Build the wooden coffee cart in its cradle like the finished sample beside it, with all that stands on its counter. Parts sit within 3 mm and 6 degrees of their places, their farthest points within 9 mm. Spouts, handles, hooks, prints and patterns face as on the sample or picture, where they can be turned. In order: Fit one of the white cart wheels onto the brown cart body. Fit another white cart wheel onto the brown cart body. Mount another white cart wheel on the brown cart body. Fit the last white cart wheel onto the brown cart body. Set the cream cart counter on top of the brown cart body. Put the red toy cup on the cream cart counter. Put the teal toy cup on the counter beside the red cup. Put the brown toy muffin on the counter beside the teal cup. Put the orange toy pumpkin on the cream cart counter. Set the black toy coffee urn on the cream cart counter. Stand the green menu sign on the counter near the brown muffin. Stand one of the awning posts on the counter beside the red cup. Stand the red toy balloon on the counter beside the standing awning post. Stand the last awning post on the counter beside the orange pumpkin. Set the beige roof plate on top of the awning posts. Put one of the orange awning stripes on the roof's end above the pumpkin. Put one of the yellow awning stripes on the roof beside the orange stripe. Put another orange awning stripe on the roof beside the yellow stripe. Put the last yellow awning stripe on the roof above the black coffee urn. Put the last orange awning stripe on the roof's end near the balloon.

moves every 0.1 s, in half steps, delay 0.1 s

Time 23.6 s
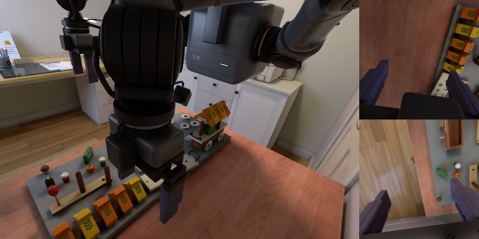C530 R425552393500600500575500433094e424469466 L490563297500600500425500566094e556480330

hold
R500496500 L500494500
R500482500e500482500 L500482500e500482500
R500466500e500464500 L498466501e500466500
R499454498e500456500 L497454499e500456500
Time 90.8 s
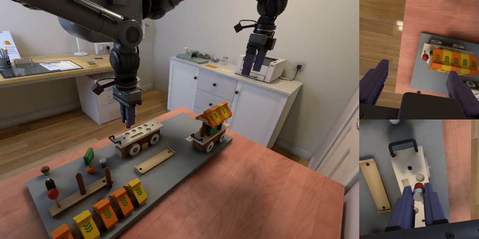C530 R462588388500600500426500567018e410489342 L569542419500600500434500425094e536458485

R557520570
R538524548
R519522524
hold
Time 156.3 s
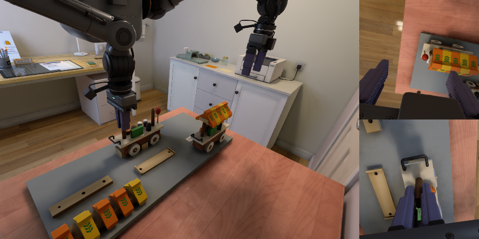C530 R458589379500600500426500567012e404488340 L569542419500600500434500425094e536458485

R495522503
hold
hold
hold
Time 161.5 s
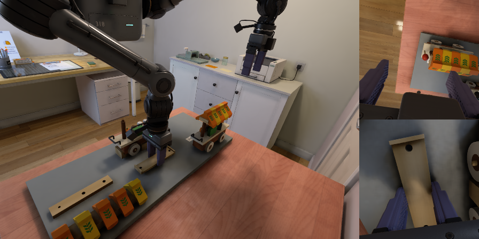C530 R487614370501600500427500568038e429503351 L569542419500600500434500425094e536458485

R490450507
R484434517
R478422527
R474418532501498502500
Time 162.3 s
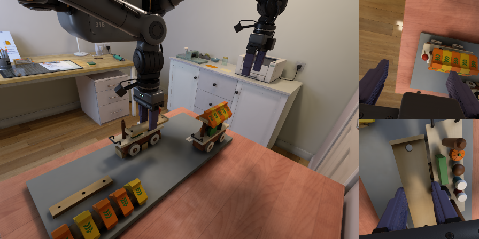C530 R478583381501600500426500568038e421485346 L569542419500600500434500425094e536458485

R453466553500496500500e489468501
R463494542e502472508
R481512524e507490505
R494512510501500502500
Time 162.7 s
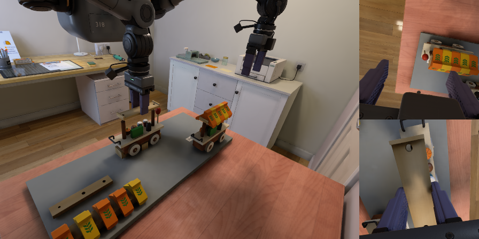C530 R469577390501600500425501566038e418477346 L569542419500600500434500425094e536458485

hold
hold
hold
R500506500
R500510500
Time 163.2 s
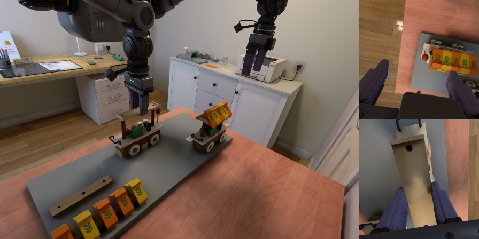C530 R469578391500600500425500566038e419477347 L569542419500600500434500425094e536458485

R500514500
R500514500
R498516501
R496520502
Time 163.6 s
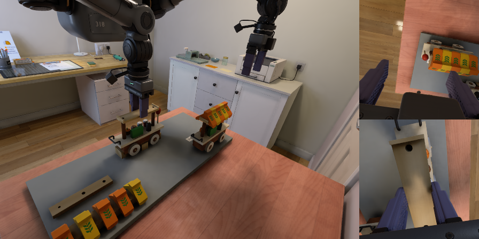C530 R469581391500600500425500566038e420479347 L569541419500600500434500425094e536458485

R495524503500500500500
R495524503
R494522501
hold
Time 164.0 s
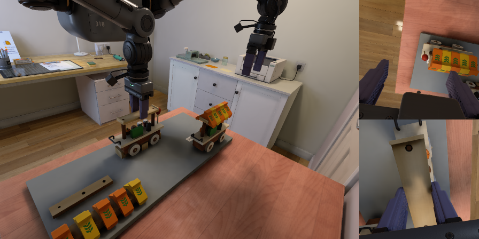C530 R469582391500600500425500566038e420480347 L569541419500600500434500425094e536458485

hold
R495522503
hold
R496518502
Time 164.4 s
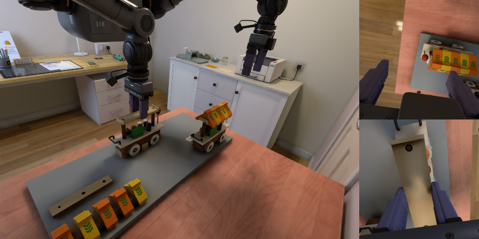C530 R469582391500600500425500566038e420480347 L569542419500600500434500425094e536458485

R498508501
R500502500500500500512
hold
hold
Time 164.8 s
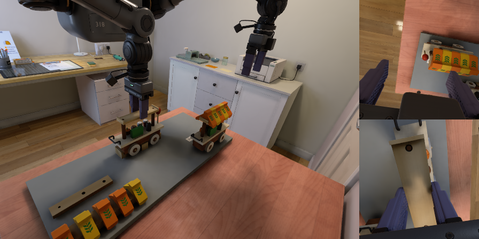C530 R469582391500600500425500566038e420480347 L569542419500600500434500425094e536458485

hold
hold
hold
R499490498
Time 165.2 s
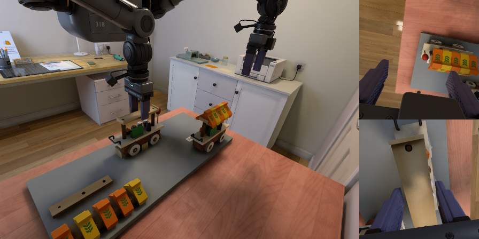C530 R469582391500600500425500566050e420480347 L569541419500600500434500425094e536458485

R500476496
R500468478500500500481
R500470453e466476491
R499476428e455480487
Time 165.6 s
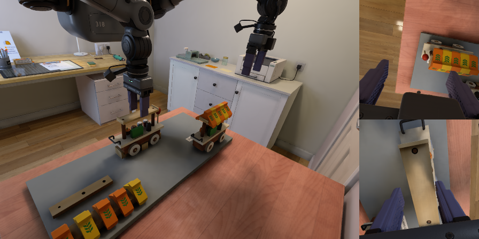C530 R469577388500600500425500566050e417478346 L569541419500600500434500425094e536458485

R500486410e452488486
R498502402
R500518401
R499532403500502500500
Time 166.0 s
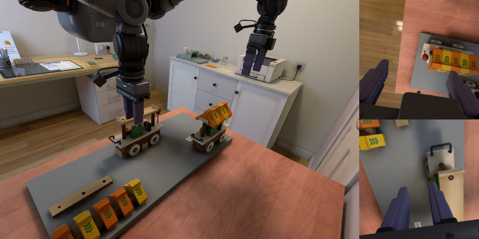C530 R469576368500600500425500566031e407475343 L569542419500600500434500425094e536458485

R499542406
R498550409
R499550411
R499550411e509520500
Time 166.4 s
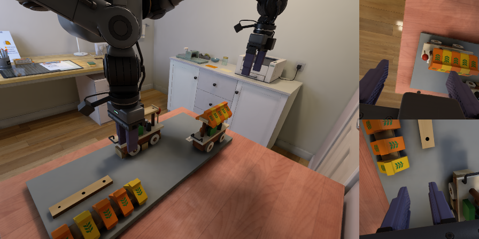C530 R469585347500600501426500567031e404481341 L569541419500600500434500425094e536458485

R499548411e517520502
R501540423e517524502
R500530444e512528501
R500520466e507526501
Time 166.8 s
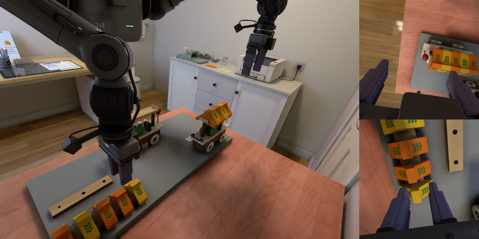C530 R469595329500600501426500567031e406486341 L569542419500600500434500425094e536458485

R501508484
hold
hold
hold
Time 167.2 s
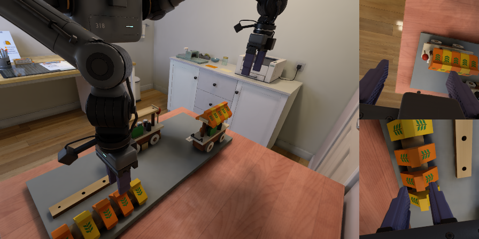C530 R469596326500600500426500567031e406489340 L569541419500600500434500425094e536459485

R499518503499502503500
R498536501
R499540503
R498534501
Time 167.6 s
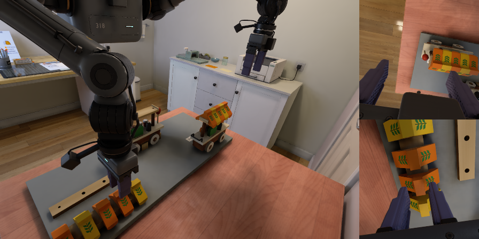C530 R469601326499600500426499567031e408491341 L569542419500600500434500425094e536459485

R500520500
R500508500
hold
R500500500500500500468
hold
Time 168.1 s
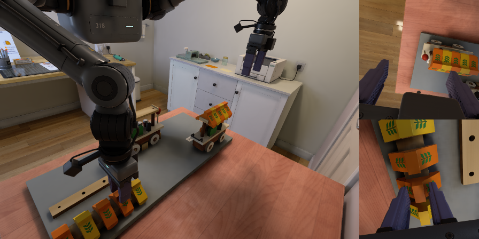C530 R469605326499600500426499567031e409494341 L569542419500600500434500425094e536459485

hold
hold
hold
hold
hold
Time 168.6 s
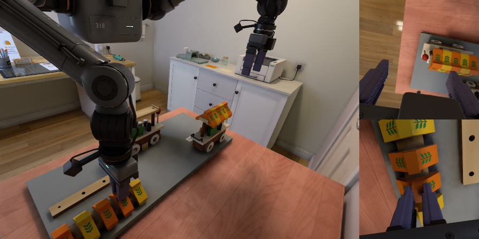C530 R469605326499600500426499567015e409494341 L569542419500600500434500425094e536459485

hold
R500498500
R500482500
R500464500
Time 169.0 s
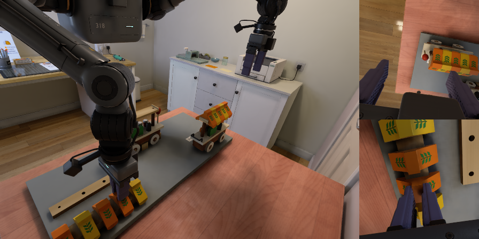C530 R469605326499600500426499567014e409494341 L569542419500600500434500425094e536459485

R498442501
R497426508500500500500
R496422531e474452498
R492428554e470450500
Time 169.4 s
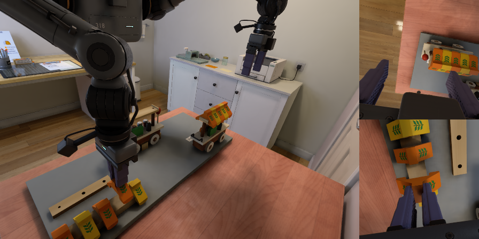C530 R469591328500600499426500568014e405488340 L569542419500600500434500425094e536459485

R489438569
R485444575
R487444579
R487444579502498499500
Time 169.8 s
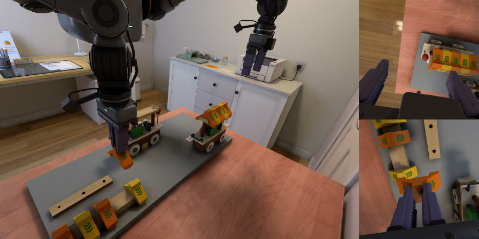C530 R466577343500600499426500567014e399479340 L569542419500600500434500425094e536459485

R487444579
R488448581
R486462586e507470510
R486478591e520458517
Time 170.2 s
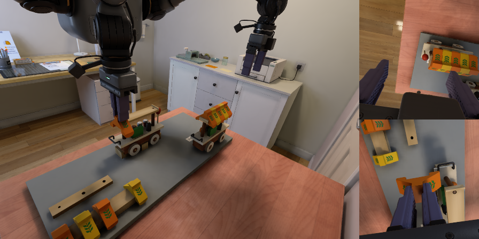C530 R462565361501600500426501567014e395473341 L569542419500600500434500425094e536459485

R485494589e526468516
R486506582
R493520551
R497530520
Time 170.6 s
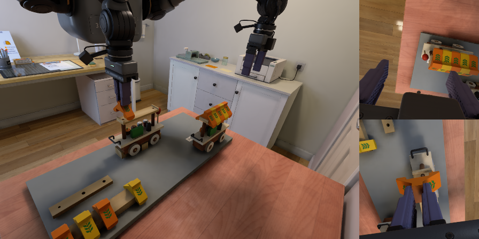C530 R459565379500600500425500567014e400467343 L569542419500600500434500425094e536459485

R499522503
R500508500500498500500
hold
hold
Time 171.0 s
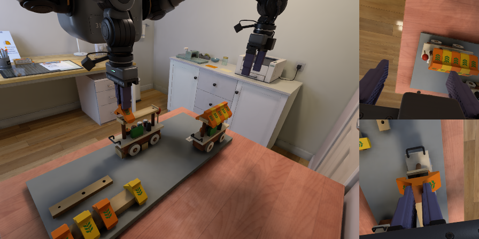C530 R459569380500600500425500566014e402470343 L569542419500600500434500425094e536459485

R503500501
R503502501499500503500
R503510501
R501518502
R498520501
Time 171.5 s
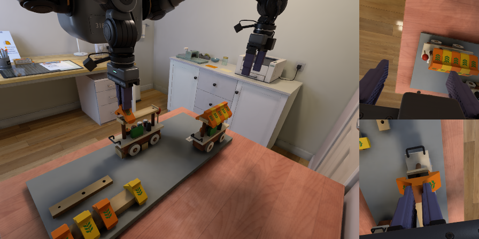C530 R459570380499600500425499566014e404470343 L569542419500600500434500425094e536459485

R500520500
R499520498
R497520499
R496522500
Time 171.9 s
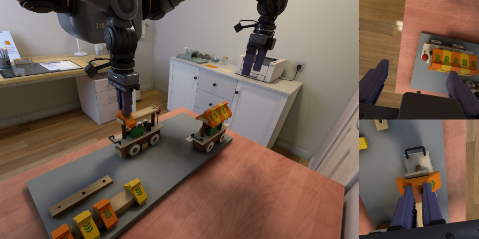C530 R459573380499600500425499566014e405472343 L569541419500600500434500425094e536458485

R495522503
R495520503
hold
hold
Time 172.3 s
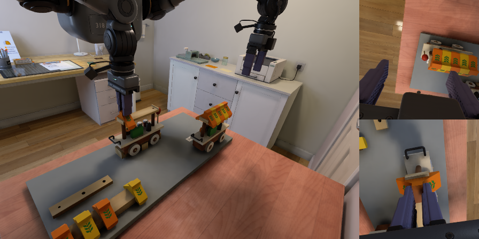C530 R459575380500600500425500566014e405473343 L569541419500600500434500425094e536458485

hold
hold
R496512500
R497504499501502502512
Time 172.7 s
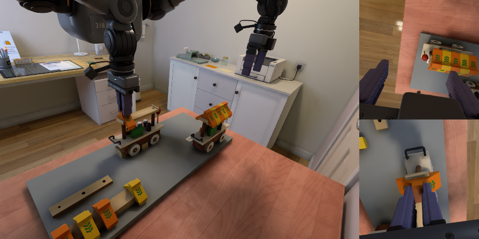C530 R459575380500600500425500566014e405474343 L569542419500600500434500425094e536459485

R497502499e505492504
R500502500498500501500e503490501
hold
hold
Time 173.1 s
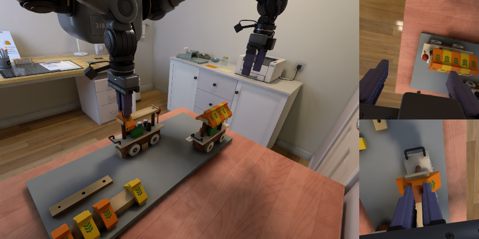C530 R459575380499600500425499566014e405472343 L569541419500600500434500425094e536459485

R500500500500500500500
R500496500
R501484497
R503470489500500500505
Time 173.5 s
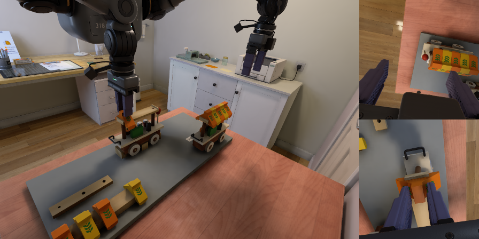C530 R459575380499600500425499566026e405473343 L569541419500600500434500425094e536459485

R511470469
R520480447
R526506428
R530532419
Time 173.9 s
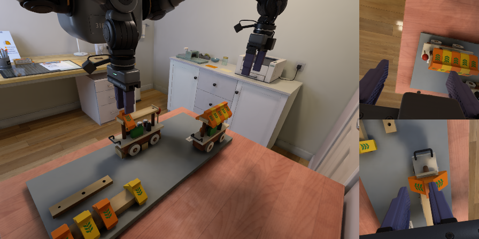C530 R462569374499600500425500566031e402470343 L569542419500600500434500425094e536459485

R530550419e511524494
R529560422e519528497
R527564423499500498500e521534498
R527564425e527538500
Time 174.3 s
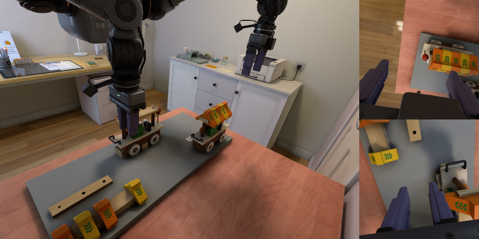C530 R468578356499600500425499566031e405475342 L569542419500600500434500425094e536459485

R527562425e530540500
R528560429e533542503
R521548444e527540504
R514532461e514536502
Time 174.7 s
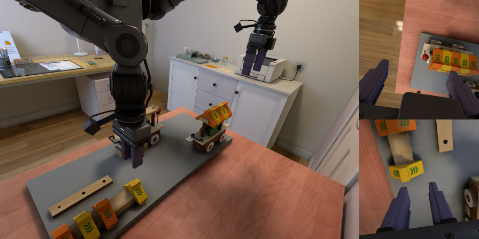C530 R474592340499600500425499566031e411484343 L569541419500600500434500425094e536458485

R508516480
hold
hold
hold
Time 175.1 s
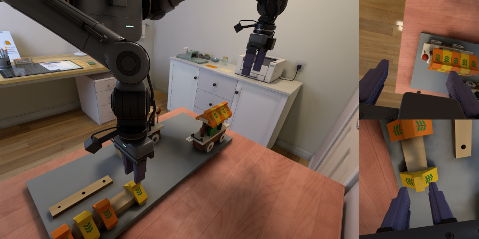C530 R476596335500600500425500566031e413489343 L569541419500600500434500425094e536458485

R501518502500502500500
R501536502
R499544503499502498500
R500536500
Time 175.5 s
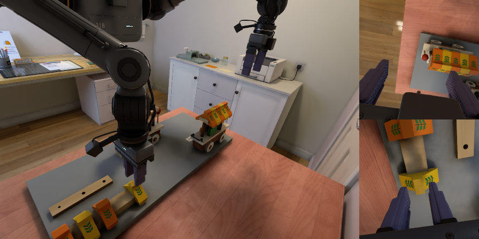C530 R476600335499600500426499567031e414491343 L569542419500600500434500425094e536458485

R499522498
hold
hold
R498500501500500500468
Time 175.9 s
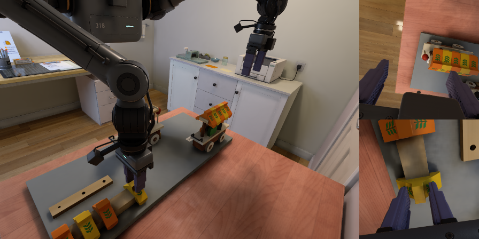C530 R476605335500600500426501567031e415495343 L569542419500600500434500425094e536458485

hold
hold
hold
hold
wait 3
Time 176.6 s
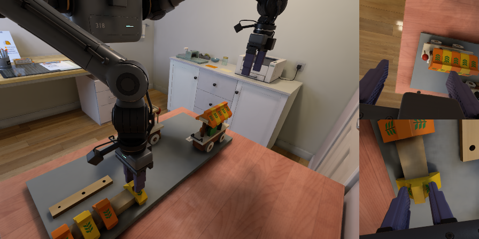C530 R476605335500600500426501567031e415495343 L569542419500600500434500425094e536458485

hold
R501500502
R501496502
R500482500
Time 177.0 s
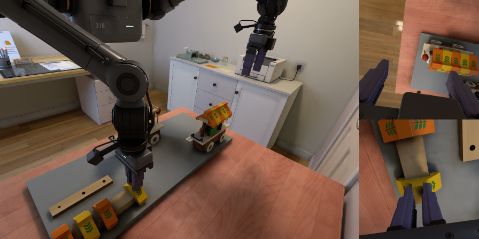C530 R476605335500600499426501567014e415495343 L569542419500600500434500425094e536458485

R498464501
R497442511
R494426523
R493422542e478450498
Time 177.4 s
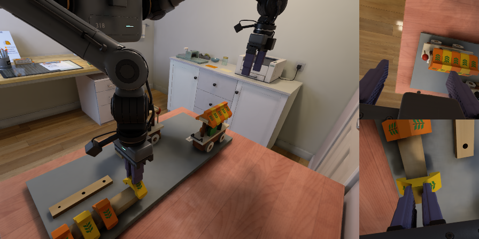C530 R476598336501600499426501567014e412490342 L569542419500600500434500425094e536458485

R488424556503500501500e478448500
R488424563e478456500
R485426562e481460503
R488426563e484462504
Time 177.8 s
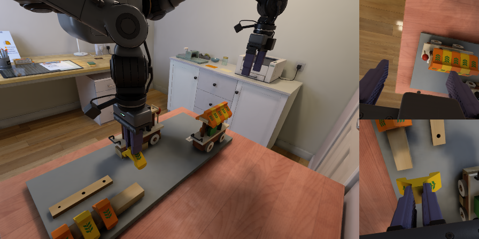C530 R474581347501600500426500567014e406480342 L569542419500600500434500425094e536459485

R486428564501498502500e488462506
R485428566e491460509
R485436571e495446516
R483454581e505452518
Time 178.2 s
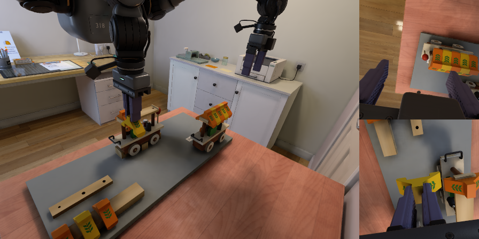C530 R470564361500600500426500567014e403471343 L569542419500600500434500425094e536459485

R483472588e512472514
R483494588e521490510
R483512576500498500500
R489534548
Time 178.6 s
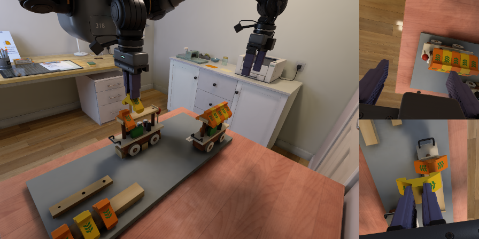C530 R466558380500600500426500567014e405464346 L569542419500600500434500425094e536459485

R495552521
R501552506
R501540502
R500522500
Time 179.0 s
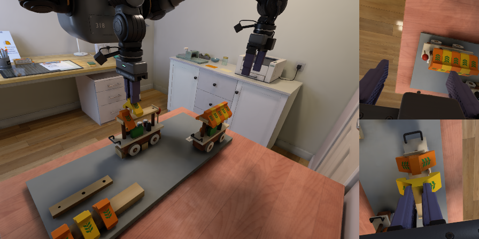C530 R465567386500600500425500566014e410469346 L569542419500600500434500425094e536458485

hold
hold
hold
R497504495
R494508492499500503500
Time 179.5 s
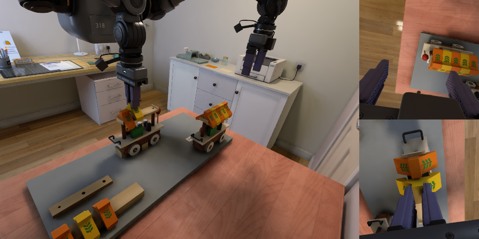C530 R465570386500600500425500566014e411471345 L569542419500600500434500425094e536458485

R495512496
R499516498
R498518501
R498520501
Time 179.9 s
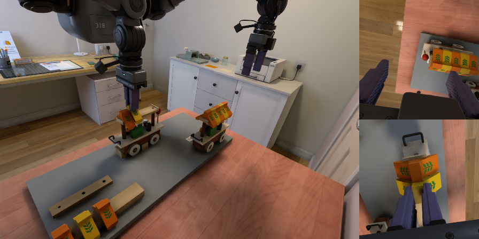C530 R464573385499600500425499566014e411472345 L569542419500600500434500425094e536458485

R496526502e506510499
R495526503e507508501
R494522501
hold
